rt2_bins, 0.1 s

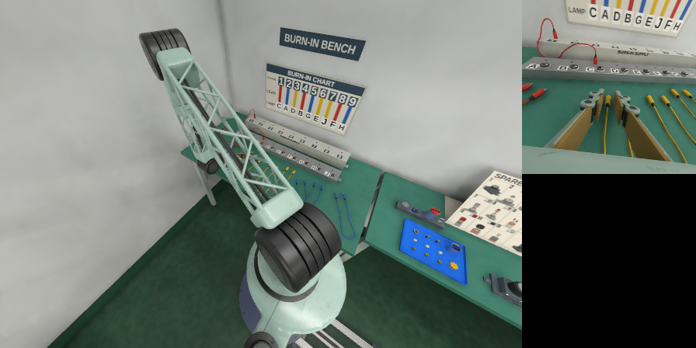R 530 -490 834, -16 -87 -46, -98 17 0, 26. Base. Camera 23 147 1648, 36 -52 -78, -82 -57 0

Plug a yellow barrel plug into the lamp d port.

0 128 128 127 128 128 128 218 128 128 128
